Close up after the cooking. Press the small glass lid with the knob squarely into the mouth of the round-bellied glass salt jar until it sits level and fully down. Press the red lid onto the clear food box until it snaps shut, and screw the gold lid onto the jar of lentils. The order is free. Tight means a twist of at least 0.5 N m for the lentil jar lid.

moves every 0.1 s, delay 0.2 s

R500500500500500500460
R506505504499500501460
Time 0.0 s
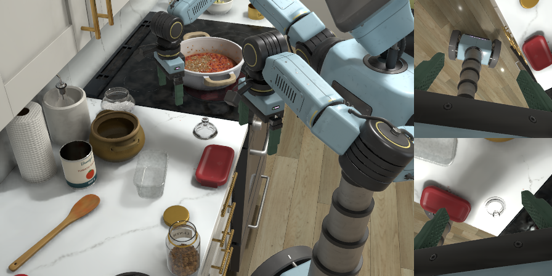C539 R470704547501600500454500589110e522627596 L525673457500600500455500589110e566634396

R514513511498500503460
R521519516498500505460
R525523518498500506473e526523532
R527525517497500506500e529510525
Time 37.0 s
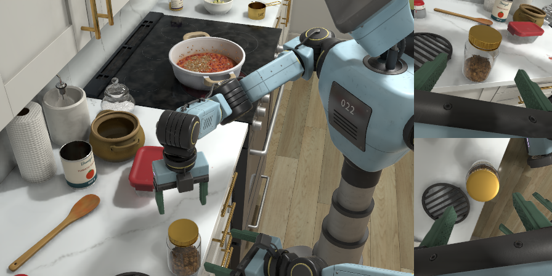C539 R483703431500600500595500530085e510675496 L503723419421530553556500583103e610677361

hold
hold
hold
hold
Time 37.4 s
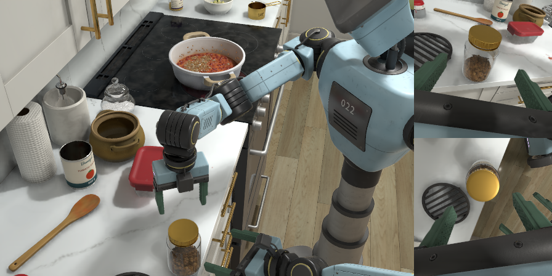C539 R483703431500600500595500530085e510675496 L503723419421530553556500583103e610677361

hold
hold
hold
hold
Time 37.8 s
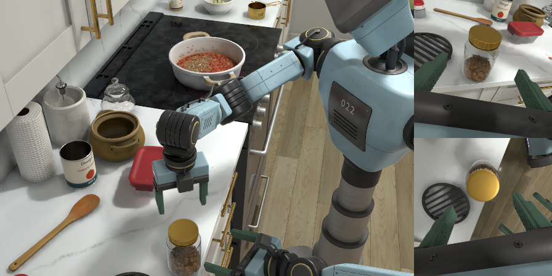C539 R483703431500600500595500530085e510675496 L503723419421530553556500583103e610677361

done
